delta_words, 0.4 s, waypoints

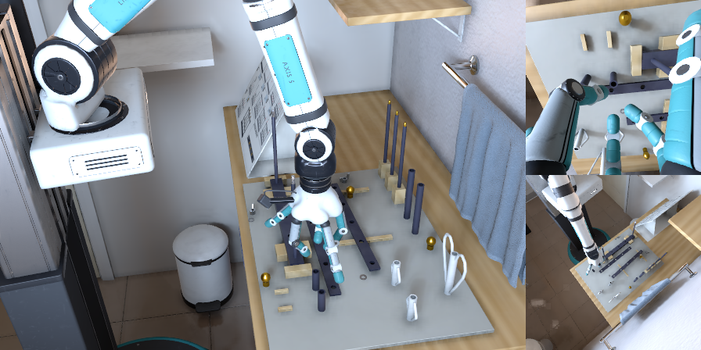R 64 762 877, -1 100 0, 80 0 60, 31, tips 0 -24 147, 108 -35 134, 14 19 146, -14 19 146, -108 -35 134. Camera 1635, -3 55 83, 100 6 0

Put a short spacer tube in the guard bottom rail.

R down 50 tipaway 0 open 1t500502500i504499496m500499500r501499500l496499496
